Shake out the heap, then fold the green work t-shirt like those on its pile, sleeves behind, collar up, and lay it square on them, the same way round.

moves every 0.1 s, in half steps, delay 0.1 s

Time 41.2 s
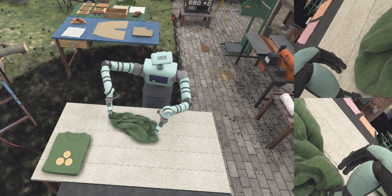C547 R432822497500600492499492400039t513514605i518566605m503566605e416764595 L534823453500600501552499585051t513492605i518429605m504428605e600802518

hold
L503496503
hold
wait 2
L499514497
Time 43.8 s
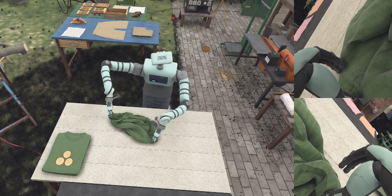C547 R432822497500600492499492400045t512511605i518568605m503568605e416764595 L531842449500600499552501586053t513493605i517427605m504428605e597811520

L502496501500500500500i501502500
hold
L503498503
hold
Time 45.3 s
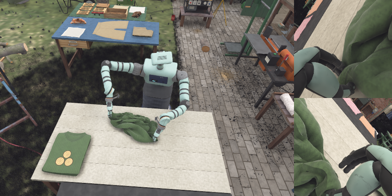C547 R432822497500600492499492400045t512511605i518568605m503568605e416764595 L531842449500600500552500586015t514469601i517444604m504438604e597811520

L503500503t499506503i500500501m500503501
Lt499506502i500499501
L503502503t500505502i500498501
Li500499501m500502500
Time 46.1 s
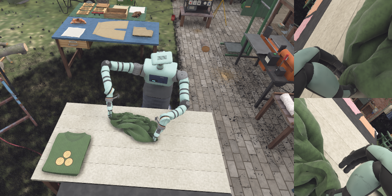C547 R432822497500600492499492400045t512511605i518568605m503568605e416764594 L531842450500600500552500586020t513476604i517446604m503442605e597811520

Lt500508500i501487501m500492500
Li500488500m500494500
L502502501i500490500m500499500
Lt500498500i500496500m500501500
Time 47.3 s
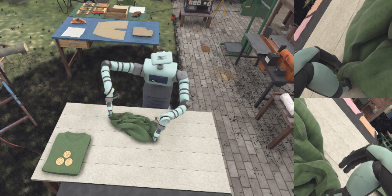C547 R432822497500600492499492400045t512511605i518568605m503568605e416764594 L531842449500600500552500586003t514462599i517449602m503443603e597811520

L503500503t502485493i500514495
Lt502488494i501513496m501505499
L504502501t501492498i501510498m501503500
Lt500497500i501507499m500502500
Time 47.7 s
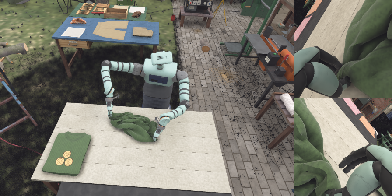C547 R432822497500600492499492400045t512511605i518568605m503568605e416764595 L531842450500600500552500586001t514461599i516449603m503447603e597811520

Lt499498500i500506499
Lt499496499i500507498m500503500
Lt500489495i500511496m500505499
Lt501486493i500513495m500506498
Lt503475486i499520491m500510496
L503502503t503473483i499522489m501511495
Lt503472482
Li498524488m501511495
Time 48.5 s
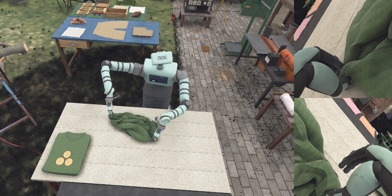C547 R432822497500600492499492400045t512511605i518568605m503568605e416764594 L531842449500600500552500586000t515462601i518450604m503449604e597811520

hold
Lt503472482
Lt503472481m500511495
Lt503471481i499525487
hold
hold
Lm500512495
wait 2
Li499526487
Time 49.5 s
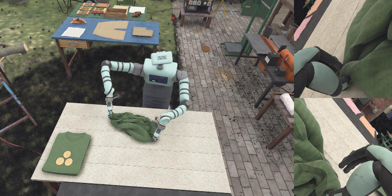C547 R432822497500600492499492400045t512511605i518568605m503568605e416764594 L531842450500600500552500585000t514462601i517449604m502450604e597811520

hold
hold
Lt504470480
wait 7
R496468505496506500500t500498500i500502500m500502500 L505470508
R490438509489510500500 L507436515
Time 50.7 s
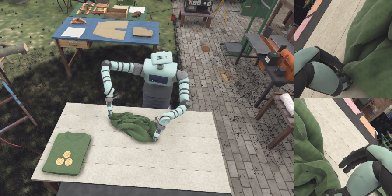C547 R432822497500600492499492400045t512511605i518568605m503568605e416764594 L531842450500600500552500586000t515462601i518450605m502451604e597811520

R489426513487512501500t500493500i500507500m500507500 L506418519500498500500i498527486m502511495
R491430514489510502500t500498500i500502500m500502500 L507418522
R493452512489504502500t500493500i500506500m500506500 L506420524497500503500
R496474511489500502500t500497500i500502500m500502500 L505422526491500507500
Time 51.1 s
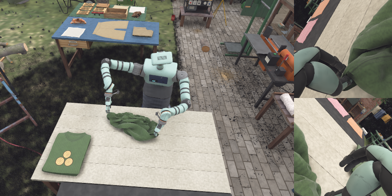C547 R429809499498599483491483402054t512506605i518573606m503573605e414763601 L532827453500600500551500586000t515462602i518450605m504452604e599805518

R498482510489498500500t500494500i500506500m500506500 L503422527488500508500t503469479m499511494
R500482511489496500500t500497500i500503500m500503500 L505422527486500508500
R500484513489496500500t500495500i500505500m500505500 L504422529486500508500
R498482512489496500500 L504422529488500508500
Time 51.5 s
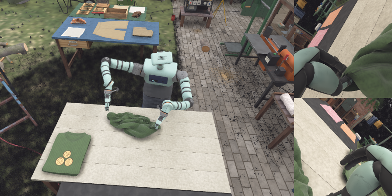C547 R428804500498597475492475404063t512502605i518577606m503577605e413764607 L533810458495599491551511586000t515462602i518450605m503452604e604800518

R498482512489496502500t500496500i500504500m500504500 L505424527488500508500
R500482513489496502500t500497500i500503500m500503500 L505424527488500508500
R498484512489496500500t500497500i500503500m500504500 L505422527488500508500
R498484512489496500500t500497500i500503500 L504422529486500508500
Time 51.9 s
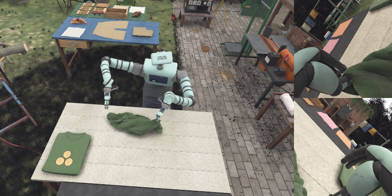C547 R427801502498594466495466406072t512497605i518582606m503581606e412765612 L533793464489598481550522584000t515462602i518449605m502452604e607795517

R498482512489496500500t500497500i500503500m500503500 L504422529486500508500
R500482513489496500500t500497500m500503500 L503424527486500508500
R502488511489496500500 L502422522486500510500
R505492510489496500500i499501500m500502500 L501416520483502511500
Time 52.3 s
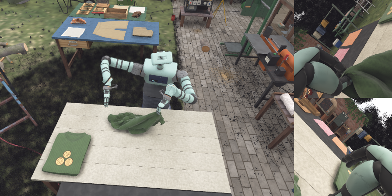C547 R427798505499591459498459409079t512493604i518586605m503585606e412767617 L533777469483594471548533581000t515462602i518449605m502452604e608788518

R505494508491496501500 L500416517481502512500
R505494508492496499500t501499500i500502500m500501500 L499416515481502512500
R505492508492496499500 L498416516481502512500
R507492511492496499500t500498500m500502500 L498416516480502514500
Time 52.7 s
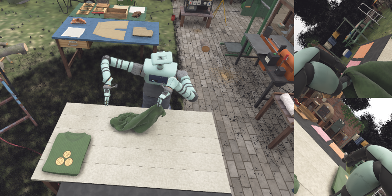C547 R427797506501588452501452412081t512492604i518586605m503587606e412768620 L532758472475588459546548575000t515462602i518449605m502452604e608781518

R507494511491496501500 L498418516480502514500
R505494510491496501500i500501500 L500418517481500512500
R505494508494496500500t500499500i500501500 L500416517481500512500
R505494510494496500500 L498416516480502514500i498528485
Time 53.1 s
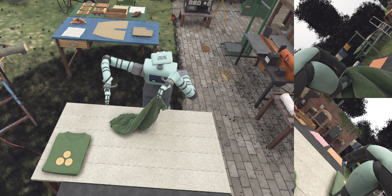C547 R428796508502584447503446416081t513491604i518588605m503588606e412769623 L531740475467578447541562566000t515462602i518449606m502452604e605774519

R505494510492496499500t500499500i500501500m500501500 L498418516480502514500
R505494508492496499500 L501424515481502512500
R504494506 L500452511
L502482505
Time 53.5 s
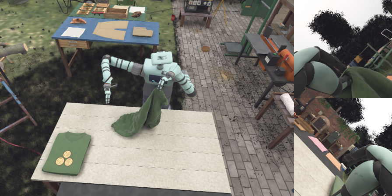C547 R428795509504581442506442419081t513490603i518588604m503589606e412770626 L529722478460566437536575556000t515462602i518449606m502452604e603768520

R504496501
hold
hold
L503498503497500501500
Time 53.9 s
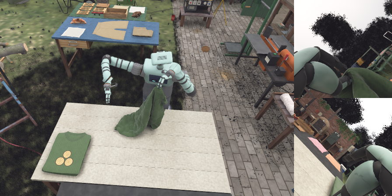C547 R429795509504581442506442419081t513489603i518588605m503589606e412770626 L529721478459565436535576555000t515462602i518449606m502452604e602767520

hold
hold
hold
hold
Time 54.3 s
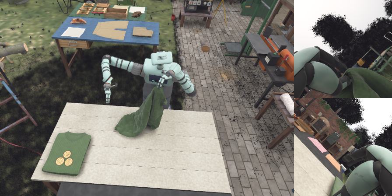C547 R429795509504581442506442419081t513489603i518588605m503589606e412770626 L529721478459564436535576554000t515462602i518449606m502452604e602768520

hold
hold
hold
hold
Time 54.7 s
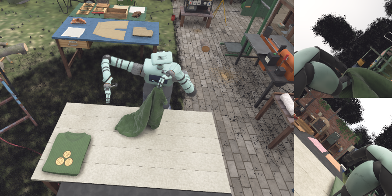C547 R429795509504581442506442419081t513489603i518588605m503589606e412770626 L529721478459564436535576554000t515462602i518449606m502452604e602768520

hold
hold
hold
hold
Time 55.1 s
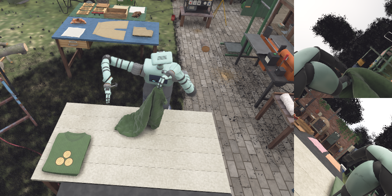C547 R429795509504581442506442419081t513489603i518588605m503589606e412770626 L529721478459564436535576554000t515462602i518449606m502452604e602768520

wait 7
R503494503 L503494503
R503486503497500501500e500488496 L504486506e497494503
R502474505e501470496 L505474508e497482507
R502462507e503450497 L505462510e500470513
R502454507e504440495 L505456510e501462515
